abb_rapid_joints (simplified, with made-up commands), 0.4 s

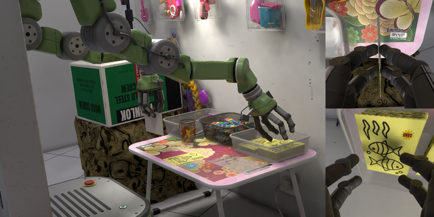R joints -4 16 34 31 -1 -66 -63, 680 -219 369, 43 -24 -87, 1 97 -25, 56, tips 18 -36 147, 18 36 147, -18 36 146, -18 -36 146. L joints 7 -24 83 30 34 -107 27, 476 247 412, 0 0 -100, -100 0 0, 0, tips 18 6 148, 18 -9 149, -18 -6 149, -18 9 149. Torso joints 333. Camera -392 -1365 822, 48 85 -21, 85 -51 -10
T_ROB_R: MoveAbsJ [-4.4,15.7,33.6,31.2,-0.6,-66.3,-63.1], v10, fine, tool0;
T_ROB_R: g_MoveTo 56.1;
T_ROB_R: Set_thumb [18.3,-36.1,146.5];
T_ROB_R: Set_index [18.4,36.0,146.5];
T_ROB_R: Set_middle [-18.4,36.2,146.3];
T_ROB_R: Set_ring [-18.4,-36.3,146.5];
T_ROB_L: MoveAbsJ [7.1,-24.1,82.7,29.9,34.3,-107.2,26.9], v10, fine, tool0;
T_ROB_L: g_MoveTo 0.0;
T_ROB_L: Set_thumb [18.3,5.8,148.3];
T_ROB_L: Set_index [18.4,-8.7,148.8];
T_ROB_L: Set_middle [-18.4,-6.5,148.5];
T_ROB_L: Set_ring [-18.4,8.7,148.6];
Set_torso [333.2];

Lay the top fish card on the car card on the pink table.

T_ROB_R: MoveAbsJ [-4.4,17.5,31.1,29.9,-2.2,-63.8,-62.9], v30, fine, tool0;
T_ROB_R: g_MoveTo 61.8;
T_ROB_R: Set_thumb [18.2,-39.7,146.5];
T_ROB_R: Set_index [18.4,39.3,146.5];
T_ROB_R: Set_middle [-18.4,39.5,146.3];
T_ROB_R: Set_ring [-18.4,-39.5,146.5];
T_ROB_L: MoveAbsJ [7.2,-24.0,82.6,29.8,34.3,-107.3,27.0], v10, fine, tool0;
T_ROB_L: Set_thumb [18.3,-3.9,144.1];
T_ROB_L: Set_index [18.4,4.9,143.0];
T_ROB_L: Set_middle [-18.4,6.0,142.9];
T_ROB_L: Set_ring [-18.4,-3.6,142.8];
